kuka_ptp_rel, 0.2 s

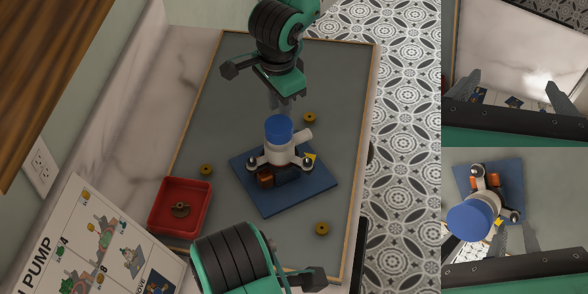R joints 97 55 -95 109 -86 90 18, 551 -279 142, -1 0 -100, 58 -81 0, 26. L joints 91 41 -77 103 -86 103 -117, 573 184 210, 0 0 -100, 0 100 0, 110. Torso joints 690. Base. Camera 495 464 980, 15 -60 -78, -99 -11 -10

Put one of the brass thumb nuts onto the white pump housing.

R: PTP_REL {A1 0.10, A2 2.48, A3 1.06, A4 1.61, A5 0.18, A6 1.19, A7 -14.56}
R: GRIP(30.9)
